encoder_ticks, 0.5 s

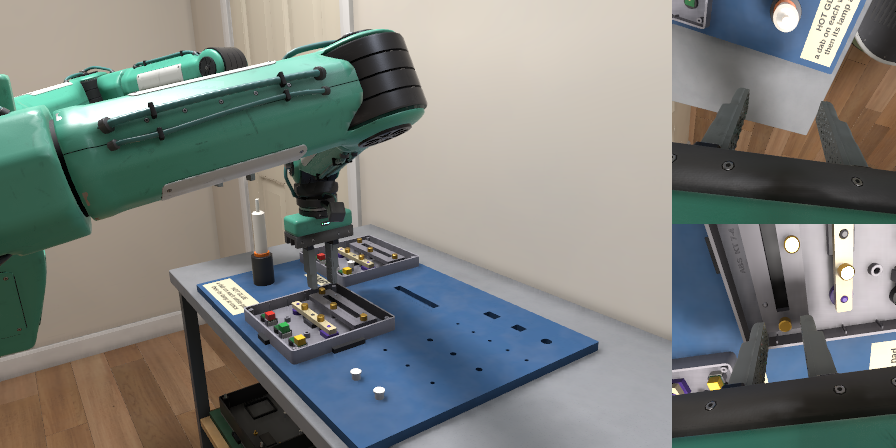R joints 101 7 -113 89 -79 69 -16, 567 50 62, 0 -1 -100, -100 -5 0, 29. L joints 100 58 -87 118 100 -97 -20, 499 270 220, 0 -1 -100, -99 -17 0, 60. Torso joints 578. Base. Camera 156 -785 438, 45 85 -28, 87 -48 -5
3194,2131,758,3056,1155,2833,1867,29,3187,2708,1056,3387,3186,942,1821,60,578,0,0,2048

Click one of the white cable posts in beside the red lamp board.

3226,2292,738,3230,1111,2819,1609,29,3188,2709,1057,3388,3187,942,1821,60,578,0,0,2048
